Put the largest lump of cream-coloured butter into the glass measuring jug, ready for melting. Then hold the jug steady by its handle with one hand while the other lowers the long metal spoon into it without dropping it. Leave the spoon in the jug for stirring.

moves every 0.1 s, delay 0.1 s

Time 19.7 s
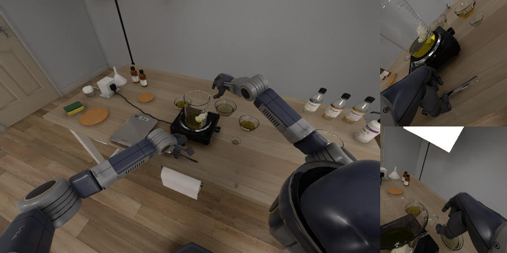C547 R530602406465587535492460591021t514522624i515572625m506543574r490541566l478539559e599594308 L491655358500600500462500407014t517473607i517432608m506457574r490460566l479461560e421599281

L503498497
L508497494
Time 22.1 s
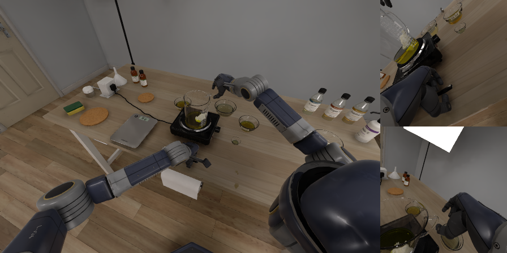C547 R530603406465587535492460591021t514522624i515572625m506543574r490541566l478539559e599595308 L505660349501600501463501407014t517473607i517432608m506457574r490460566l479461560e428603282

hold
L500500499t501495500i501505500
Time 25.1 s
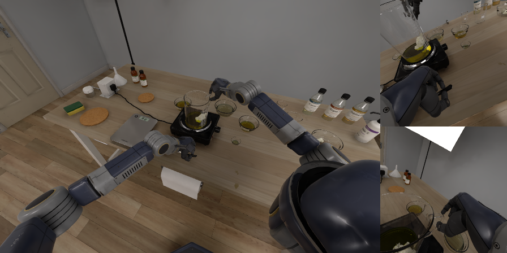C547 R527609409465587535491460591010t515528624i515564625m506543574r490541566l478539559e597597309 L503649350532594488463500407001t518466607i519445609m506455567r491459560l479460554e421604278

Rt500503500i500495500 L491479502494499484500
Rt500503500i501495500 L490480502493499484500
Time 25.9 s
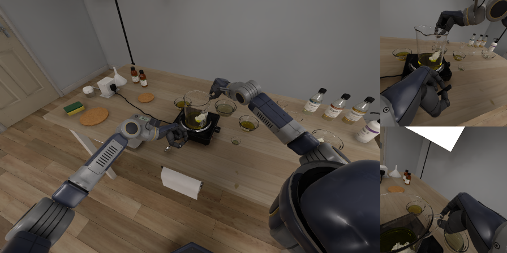C547 R527609409465587535491460591000t515535625i516556626m506543574r490541566l478539559e597597309 L497629353569568474464501407001t518466606i519445609m506455567r491459560l479460554e416607272

Rt501511496i502486495m500500497r500500497l501500497 L499460504498496491500
Rt501513495i503484494 L500455506498494489500t501496498i501505496r499499500
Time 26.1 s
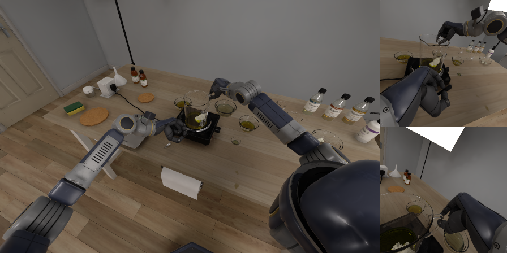C547 R527609409465587535491460591000t515535624i516555626m506543573r490541565l479539559e597597309 L497621354574563475467502406001t518466606i519445609m506455567r491459560l479460554e416606273

Rm500500497r500500497l501500497 L500452507499493487500e497494504
Rt501513496m500500497r500500497l500500498 L501451507499493486500e497493504
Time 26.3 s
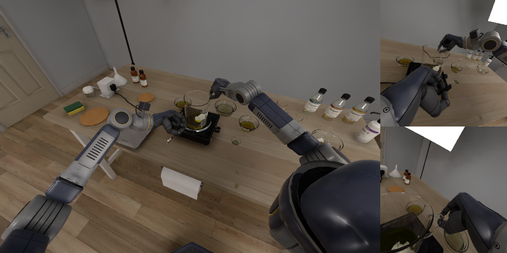C547 R527609409465587535491460591000t515536624i517553625m506543571r490540563l479539557e597597309 L497610356580556478472503404001t518466606i519444609m506455567r490459560l479460554e415605273

Ri502487495m500500497l500500498 L500451508498492485500
Rt501509498i501491497m500500497r500500497l500500498 L500450508498492485500
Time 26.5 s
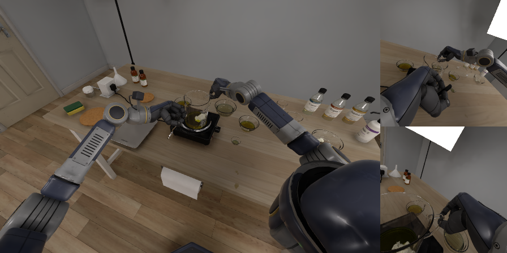C547 R527609409465587535491460591000t515536624i517553625m506543569r490540561l479540555e597597309 L497599358587546482478505403001t518466606i519444608m506455567r490459560l479460554e414603274

Rt501505499i500495499m500500497l500501498 L501451507498492486500
Ri500494498m500500497r500501498 L501451507498492486500e501492506
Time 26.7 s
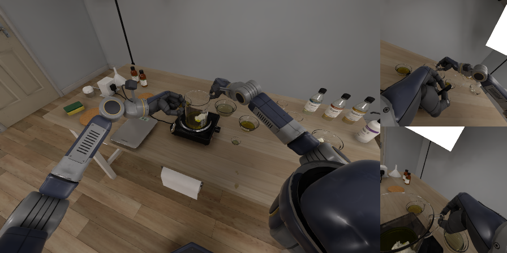C547 R527609409465587535491460591000t515536624i517553626m506543567r490540560l479540554e597597309 L498587360593536487484506401001t518466606i519444608m506455567r490459560l479460554e414602275

Rm500501498l500501499 L501452507498492485500e501491507
Rt502505498r500501499 L501452508499492485500e502491508
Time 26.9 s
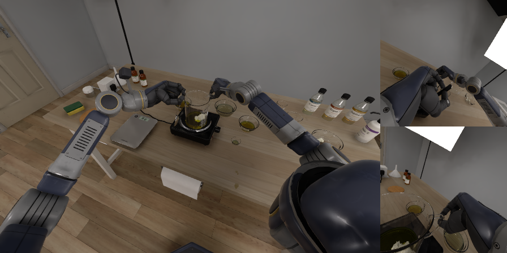C547 R527609409465587535491460591000t514536624i516554626m506543566r490541559l479540553e597597309 L498576363596525493491505401001t518466606i519444608m506455567r490459560l479460554e414601276

L502454510499492485500
L503461515498492486500
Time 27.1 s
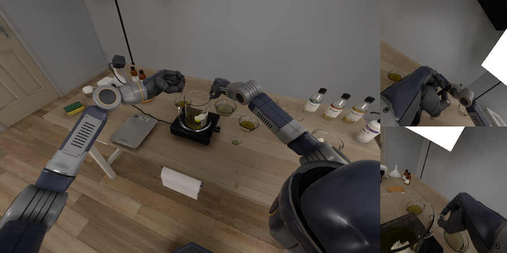C547 R527609409465587535491460591000t515536624i516553625m506544565r490541558l478541553e597597309 L499565365599514499498505400001t518466606i519444608m506455567r490459560l479460554e415598278

L504470521498493486500
Rt500506499r500501500 L506483530499493486500
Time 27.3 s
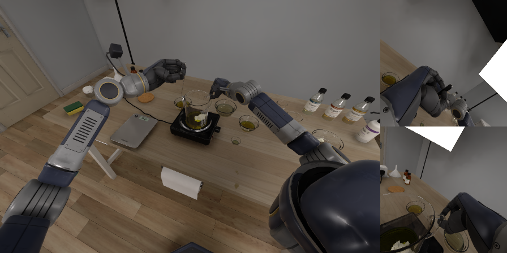C547 R527609409465587535491460591000t516537623i517551625m506544565r490541558l478541553e597597309 L500557370600503504504504400001t518466606i519444608m506455567r490459560l479460554e416596280

L507494537499493488500t500497499
L507501537499495491500
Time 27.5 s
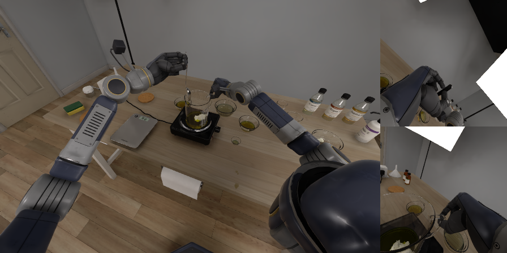C547 R527609409465587535491460591000t515537624i517551625m506544565r490542558l478541553e597597309 L501553378599493509509502400001t518466606i519444608m506455567r490459560l479460554e421596283

L506505533499496494500
L504506523499497496500
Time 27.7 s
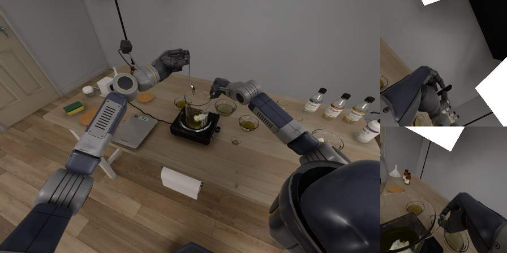C547 R527609409465587535491460591000t515537624i517551625m506544565r490542558l478541553e596597308 L502554386598487512512501401001t518466607i519445608m506455567r490459560l479460554e429595286

L502504512
Rt502506498i501495498 L500501504
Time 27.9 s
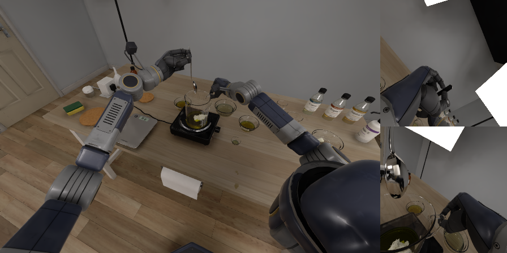C547 R527609409465587535491460591000t515538624i517551625m506544565r490542558l478541553e596597308 L503555391598485514514499401001t518466607i519445608m506455567r490459560l479460554e434594288

Rr499500499
Ri501494498m500500499
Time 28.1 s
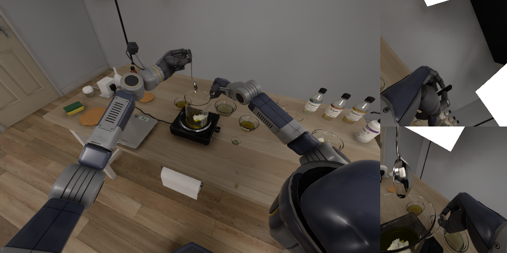C547 R527609409465587535491460591000t515538624i517551625m506544565r490542558l478541553e596597308 L503555392598485514514500401001t518466607i519445608m506455567r490459560l479460554e436594289

Rt501506498l500501499
Rr500501499
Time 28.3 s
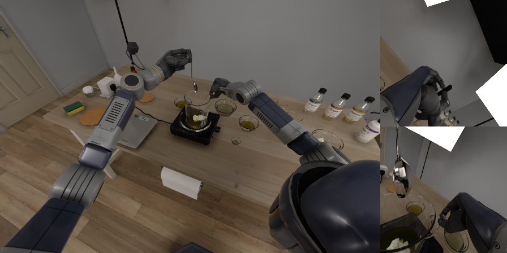C547 R527609409465587535491460591000t515538624i517551625m506544565r490542557l478541553e597597309 L503555392598485514514500401001t518466607i519445608m506455567r490459560l479460554e436594289

Rm500501499
Rt501507498i501493498r500501499
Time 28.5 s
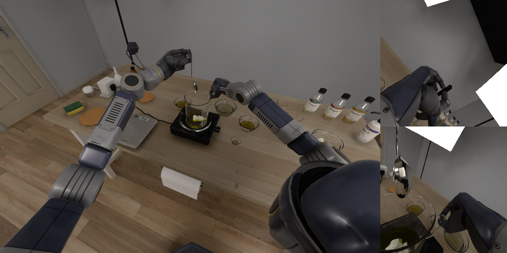C547 R527609409465587535491460591000t515538624i517551625m506544564r490543557l478542552e596597308 L503556392598485514514500401001t518466607i519445608m506455567r490459560l479460554e436594289

Rl500500499 L499499496
Rt502508498m500500499
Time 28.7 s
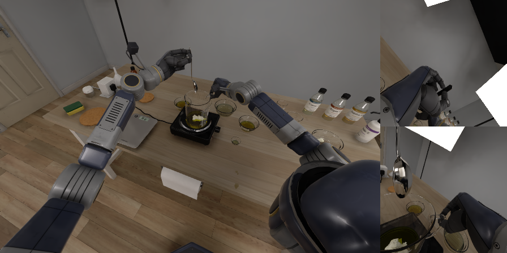C547 R527609409465587535491460591000t515538624i517551625m506545563r490543557l478542552e596597308 L503556392598485514514500401001t518466607i519445608m506455567r490459560l479460554e436594289

Rt502509497i501492497
hold
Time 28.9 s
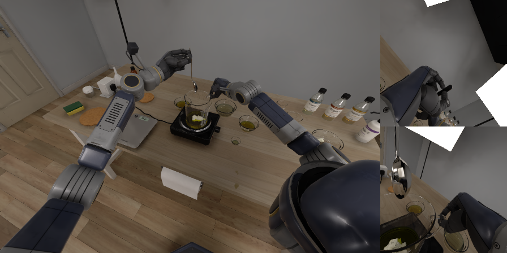C547 R527609409465587535491460591000t515538624i517551625m506545563r490543556l478542551e597597309 L503556392598485514514500401001t518466607i519445608m506455567r490459560l479460554e435594289

Rt502510497i501491497 L500499498
L500502498500498500500
